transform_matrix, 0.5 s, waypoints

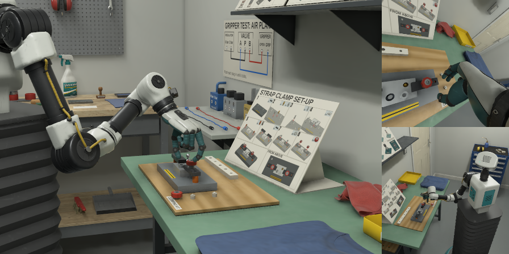R 373 -410 118, 0 0 -100, 23 -97 0, 41, tips 15 19 124, 24 75 125, 6 75 126, -10 41 66, -22 39 59. Base. Camera -741 -1287 481, 77 60 -19, 61 -79 0
matrix: 0.972 0.233 -0.001 0.373 0.233 -0.972 -0.003 -0.410 -0.002 0.002 -1.000 0.118; gripper: 0.041; thumb: 0.015 0.019 0.124; index: 0.024 0.075 0.125; middle: 0.006 0.075 0.126; ring: -0.010 0.041 0.066; little: -0.022 0.039 0.059
base: 0.000 0.000 0.000

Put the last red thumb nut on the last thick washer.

matrix: 0.826 0.563 -0.004 0.300 0.563 -0.826 0.000 -0.432 -0.003 -0.003 -1.000 0.072; little: -0.021 0.039 0.059
